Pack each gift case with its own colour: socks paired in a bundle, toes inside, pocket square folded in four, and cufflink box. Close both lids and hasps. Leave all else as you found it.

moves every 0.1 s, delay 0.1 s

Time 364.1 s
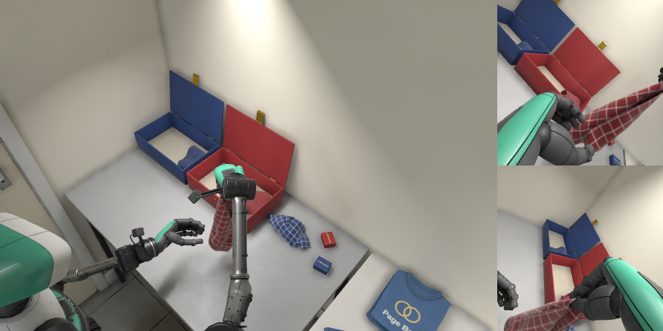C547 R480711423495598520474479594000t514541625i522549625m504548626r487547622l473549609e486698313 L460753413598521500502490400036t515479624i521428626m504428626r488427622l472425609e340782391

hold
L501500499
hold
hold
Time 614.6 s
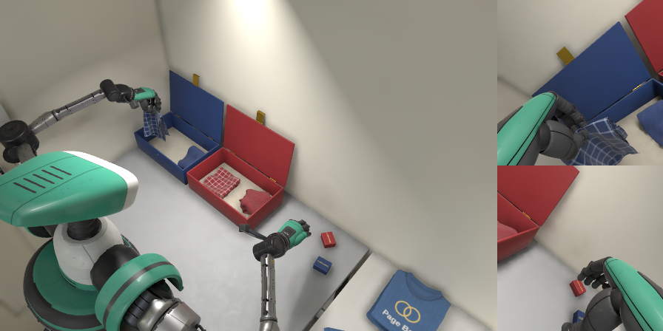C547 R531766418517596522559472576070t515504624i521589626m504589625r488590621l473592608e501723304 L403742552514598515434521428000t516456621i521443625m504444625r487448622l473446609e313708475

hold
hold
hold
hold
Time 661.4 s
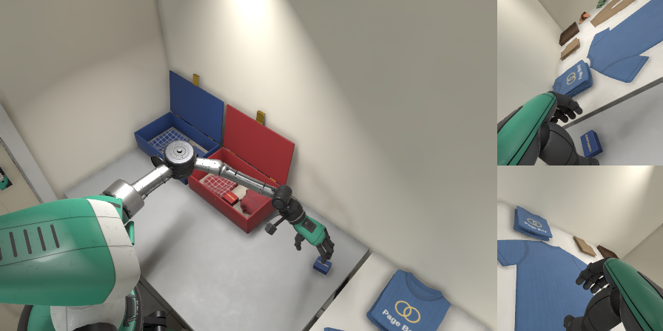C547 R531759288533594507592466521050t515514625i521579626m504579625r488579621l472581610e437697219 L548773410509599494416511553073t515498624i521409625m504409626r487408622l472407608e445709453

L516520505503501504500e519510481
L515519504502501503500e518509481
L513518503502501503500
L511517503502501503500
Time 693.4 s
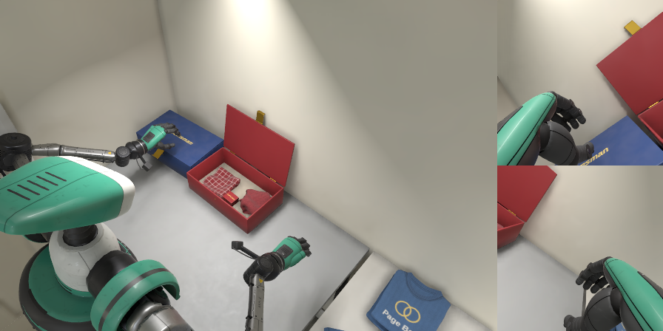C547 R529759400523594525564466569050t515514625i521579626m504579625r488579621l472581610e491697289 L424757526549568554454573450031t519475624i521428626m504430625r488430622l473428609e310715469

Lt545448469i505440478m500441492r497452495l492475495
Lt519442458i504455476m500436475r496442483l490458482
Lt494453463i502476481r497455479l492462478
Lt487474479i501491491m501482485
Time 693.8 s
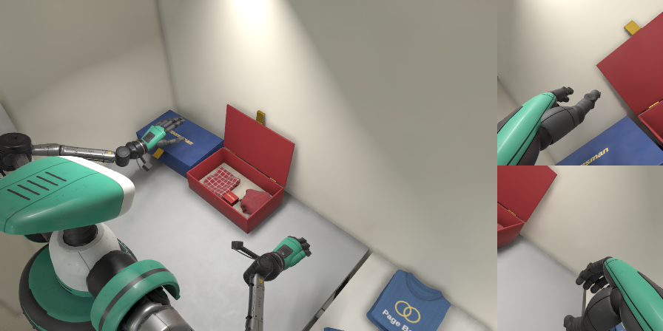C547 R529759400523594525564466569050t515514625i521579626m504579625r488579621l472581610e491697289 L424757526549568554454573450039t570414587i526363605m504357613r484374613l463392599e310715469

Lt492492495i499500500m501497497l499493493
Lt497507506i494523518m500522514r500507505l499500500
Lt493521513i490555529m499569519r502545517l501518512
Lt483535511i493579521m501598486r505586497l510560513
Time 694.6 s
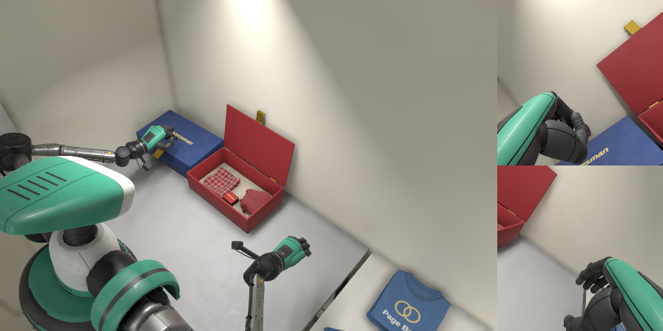C547 R529759400523594525564466569050t515514625i521579626m504579625r488579621l472581610e491697289 L424757526549568554454573450000t528450585i517449626m506456581r490460574l476461570e310715469

Lt496502497i500503499m500500495r500500494l501500494
L498500500t498501498
L493501499500499500500
L488502498t499500499l500500499
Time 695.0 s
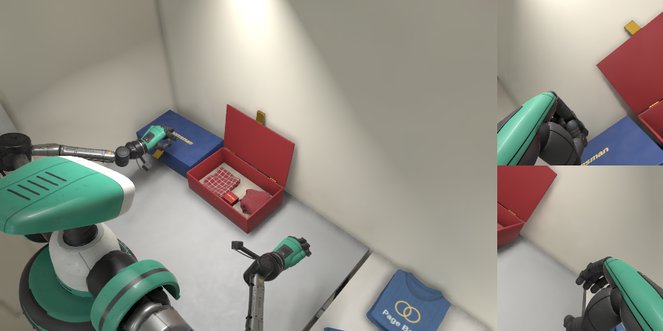C547 R529759400523594525564466569050t515514625i521579626m504579625r488579621l472581610e491697289 L423757526549568554454573450000t523456581i517452624m506457575r490460567l478461560e310715469

L484503498500498499500t499500499
L482505498500498499500t499500499
L481507498501498500500
L481509498501498500500
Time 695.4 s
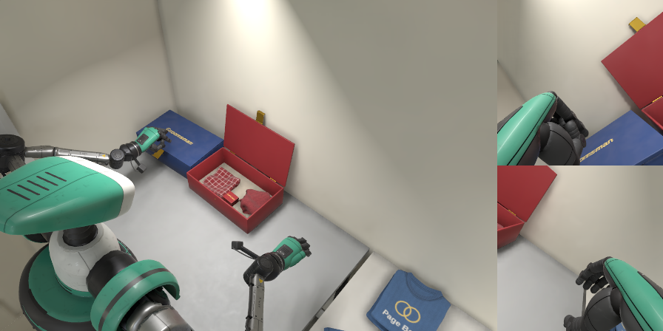C547 R529759400523594525564466569050t515514625i521579626m504579625r488579621l472581610e491697289 L417758525548568555456573449000t521456580i517453624m506457574r490460566l478461560e306713466

L480510499500498499500
L480511501500498499500
L482512502500498500500
L484513503
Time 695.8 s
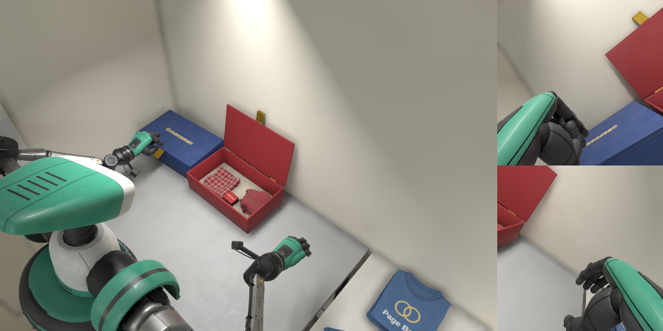C547 R529759399523594525564466569050t515514625i521579626m504579625r488579621l472581610e491697289 L409763525547567557458574448000t521456580i517453624m506457574r490460566l478461560e303712462

L487514504500499500500
L489515504
L491515505
L492515505
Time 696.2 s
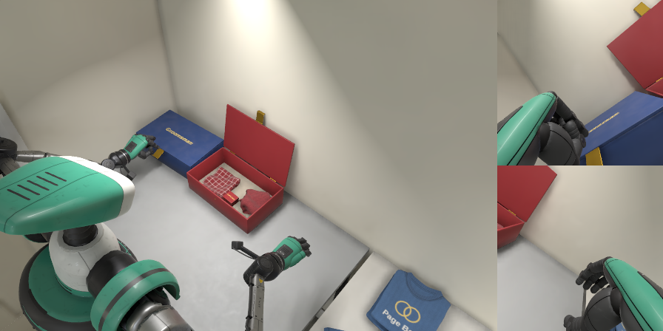C547 R529759400523594525564466569050t515514625i521579626m504579625r488579621l472581610e491697289 L403768527546567558458574447000t521456580i517453624m506457574r490460566l478461560e302712461

L493516504
L495514503
L496512503
L498508502
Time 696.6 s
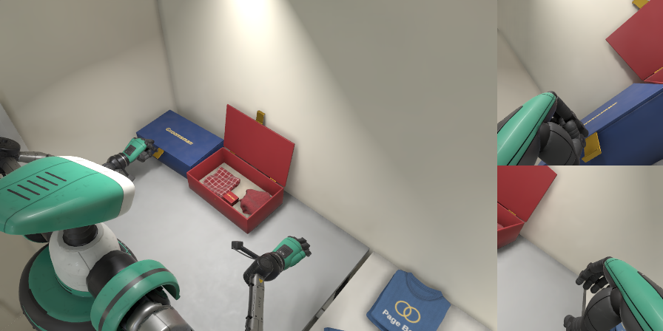C547 R529759400523594525564466569050t515514625i521579626m504579625r488579621l472581610e491697289 L401774528546567558458574447000t521456580i517453624m506457574r490460566l478461560e303713462

L499504501
hold
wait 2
L500501500
L500503501501500499500
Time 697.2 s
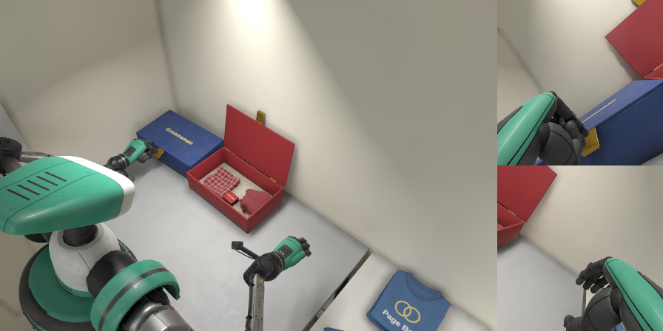C547 R529759400523594525564466569050t515514625i521579626m504579625r488579621l472581610e491697289 L400776529546567558458574447000t521456580i517453624m506457574r490460566l478461560e303713463

L500505501
L500505501
L500505500
L500506500
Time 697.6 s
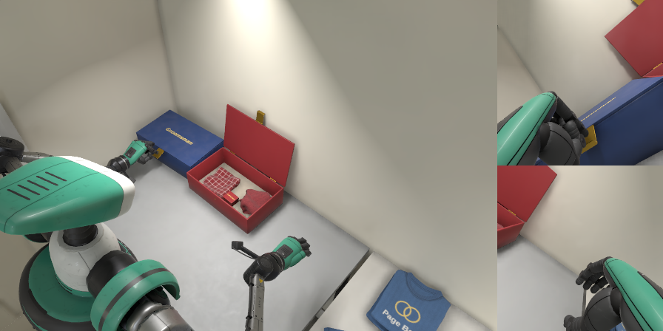C547 R529759400523594525564466569050t515514625i521579626m504579625r488579621l472581610e491697289 L400778529547566558459575448000t521456580i517453624m506457574r490460566l478461560e304714464

L500506500
L501506501
L501506501
L501506502
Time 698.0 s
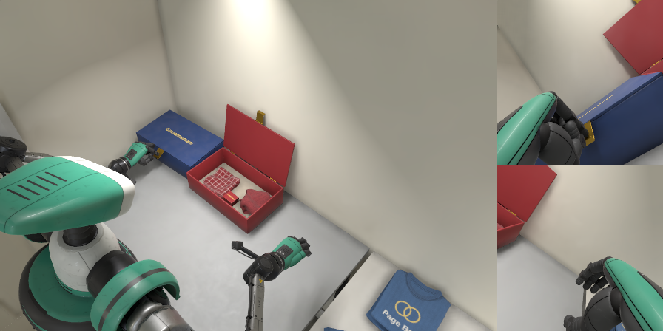C547 R529759400523594525564466569050t515514625i521579626m504579625r488579621l472581610e491697289 L401780529547566558459575448000t521456580i517453624m506457574r490460566l478461560e305715465

L501505502
L502505503
L503504503
L502504503i500498501
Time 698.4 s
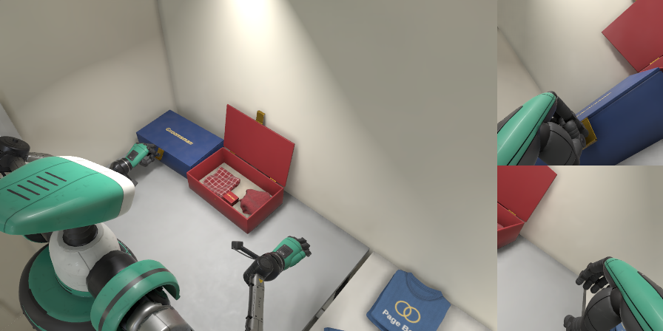C547 R529759399523594525564466569050t515514625i521579626m504579625r488579621l472581610e491697289 L401782530547566558459575448000t521456580i517453624m506457574r490460566l478461560e307716466

L502503503
L502502502
L502501502
L502501502
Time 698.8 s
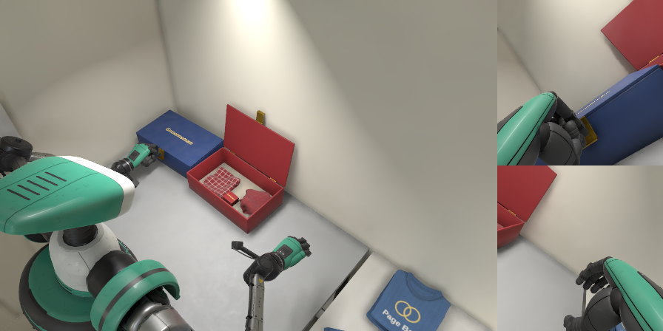C547 R529759400523594525564466569050t515514625i521579626m504579625r488579621l472581610e491697289 L402784531547566558459575448000t521456580i517452625m506457574r490460566l478461560e308717467

L502501503
L501501502
L501501502i500501500
hold
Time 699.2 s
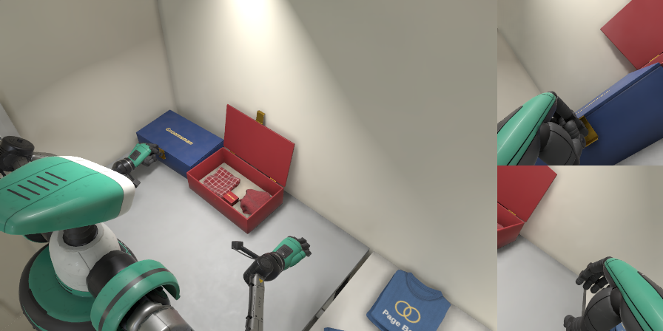C547 R529759400523594525564466569050t515514625i521579626m504579625r488579621l472581610e491697289 L403784532547566558459575448000t521456580i517451625m506457574r490460566l478461560e309717468

L502500501
L502500502
hold
hold
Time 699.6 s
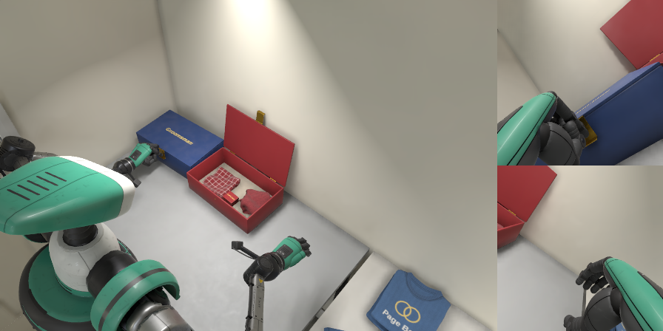C547 R529759399523594525564466569050t515514625i521579626m504579625r488579621l472581610e491697289 L403784533547566558459575448000t521456580i518455624m506457574r490460566l478461560e309718468

R500499501t500501500i500499500l500501500 Li499497501
R499498505t500506500i500494500m500494500r500495500l500495500 L499500499
R497496510501500499500t500510500m500490500l500490500 L497500497i499496501
R496494514502500499500t500505500i500494499m500495500r500495500 L496500496i499496501
R495492517502500498500t500504500i500495500m500495500r500495500l500496500 L496499494i500498501
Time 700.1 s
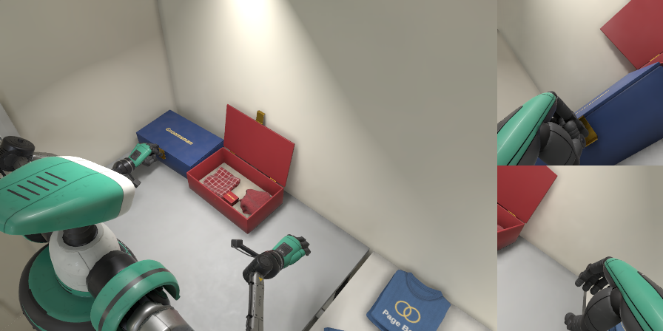C547 R528758401524594525564465569040t515519625i521575626m504574625r488576621l472576610e492700290 L403784532547566558459575448000t521456580i517453624m506457574r490460566l478461560e309717468

R495490519502500498500t500501500i500497500m501500500r500495500 L495499493i500498501
R494490521502500498500t500506499i500496500m500498500 L494498493i500499500
R494489524502500498500t499500500i500499500m501500500 L494498493
R493489526503500497500t500505499i500497499m500498500 L494497493
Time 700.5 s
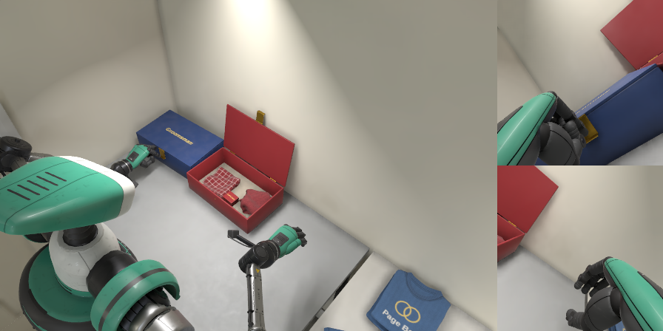C547 R526754409526593528563462568032t516523624i521570626m504571625r488570621l472572610e497710293 L401784530547566558459575448000t521456580i517452625m506457574r490460566l478461560e307716467

R493488528503500497500t499500500i500501500m500499500 L494497493
R492488529503499497500i500501500 L495496493i500498501
R491488531503499497500 L497496492
R491487532504500496500t500499500 L498494492
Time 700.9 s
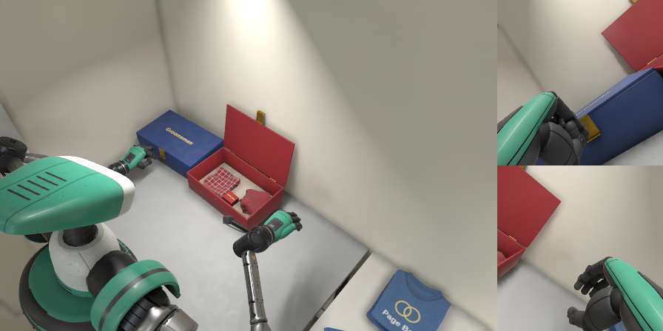C547 R524750420529590531561457566029t515525624i521569625m504569625r488570621l472572610e501728303 L399783527547566558459575448000t521456580i518454624m506457574r490460566l478461560e305715465

R491487534504500496500 L499492491499501501500i499499500
R491487535504500496500 L500491491
R490487535504500496500 L501490490499501501500
R490487536504500496500 L502489489
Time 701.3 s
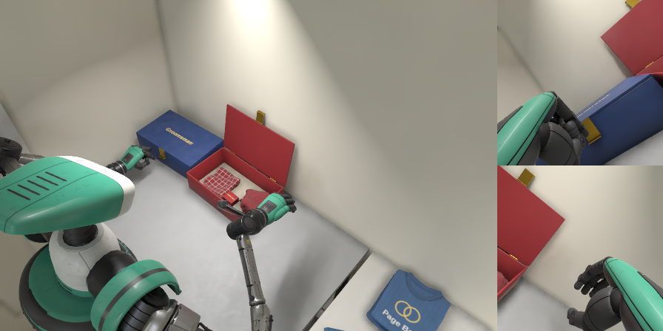C547 R521745434533587536559451564030t515524624i521569625m504569625r488570621l472572610e503740320 L398780523546567557457574448000t521456580i518454624m506457574r490460566l478461560e303713462

R490487536504500496500 L503488489499501501500
R490487537505500496500e499507540 L504489489i500498501
R489487537505500496500 L504489489499502501500
R488487537505500496500 L504489489
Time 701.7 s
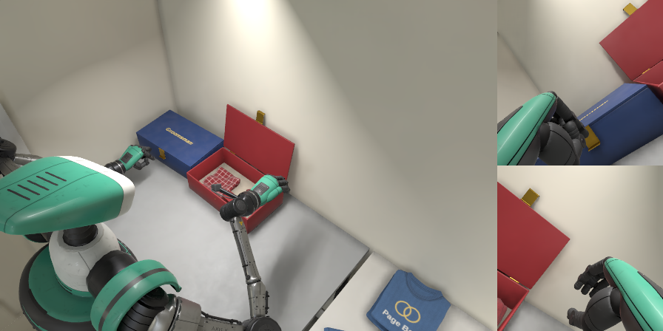C547 R517740448538583540557445561030t515524624i521569625m504569625r488570621l472572610e504746337 L399776519546569556456573447000t521456580i518454624m506457574r490460566l478461560e301711460

R488488537504500496500 L504490489
R488488537504500496500 L504491489499501501500
R488488537505500496500 L505492489
R489489536505499496500 L505492490
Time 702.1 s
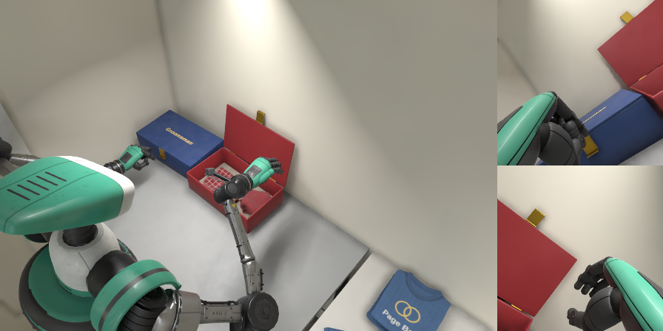C547 R513735464542579544554439558030t515524624i521569625m504569625r488570621l472572610e501747353 L401772514547570555455572447000t521456580i518453624m506457574r490460566l478461560e299709458

R490490535505499496500e492495530 L504492491500501500500
R492491533504500496500 L504492491
R493493532504500496500 L505493491500501500500
R495495531505500497500 L506494491500501500500
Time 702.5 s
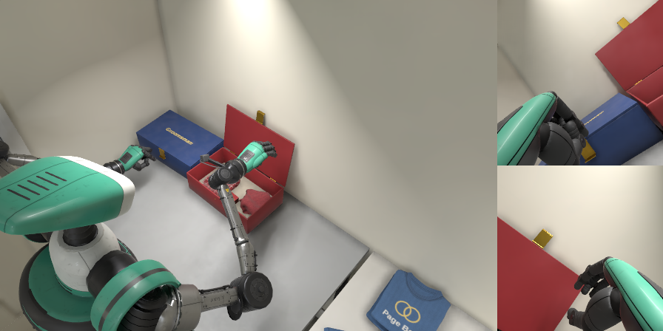C547 R509730478546574549550433555030t515524624i521569625m504569625r488570621l472572610e498745366 L403769511547570554454571447000t521456580i518453624m506457574r490460566l478461560e298708456

R498496529505500497500 L505495491
R499497527504500496500 L505495491499501500500
R501498525504500496500 L505495492
R502498524504500496500 L505495493500501500500
